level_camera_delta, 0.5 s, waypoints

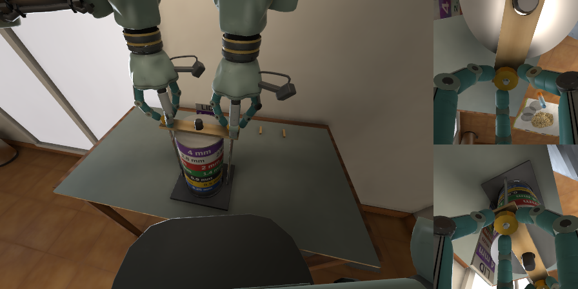R 38 241 284, 0 100 0, -92 0 -38, 32, tips 0 -24 145, 22 10 145, -22 11 146. L -126 241 318, 0 100 0, 50 0 -87, 30, tips 0 25 146, 19 -12 146, -16 -15 145. Base. Head -3 47. Camera 538, 0 73 68, 100 0 0

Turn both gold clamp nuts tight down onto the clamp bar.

R501500499500444500504t500498501i501503501m500502500 L500500499500448500502t500500500i502499500m498499501 B500500500
